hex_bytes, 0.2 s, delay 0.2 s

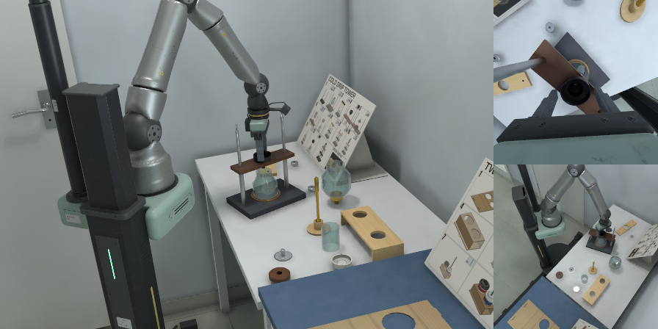R -20 776 1795, 0 100 0, -14 0 -99, 72. Base. Camera 954, -4 41 91, 100 9 0

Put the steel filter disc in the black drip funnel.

86097A7D78097D97FF593800800800
